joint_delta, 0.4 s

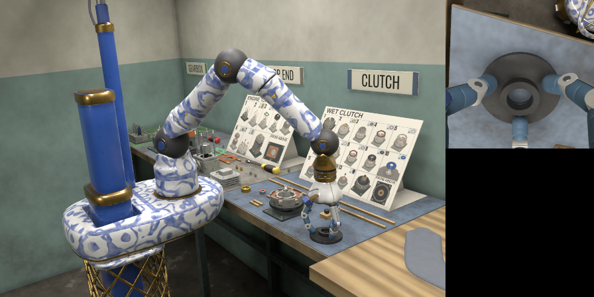R joints 66 40 10 97 -9 43 -126, 315 -418 24, 0 0 -100, 26 97 0, 52, tips 0 -34 147, 30 17 147, -29 17 147. Torso joints 514. Base. Camera -453 -1221 580, 48 84 -27, 86 -51 -8

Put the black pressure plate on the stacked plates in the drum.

R500502500500500499500489t500506500i495497500m504497500 B500500500
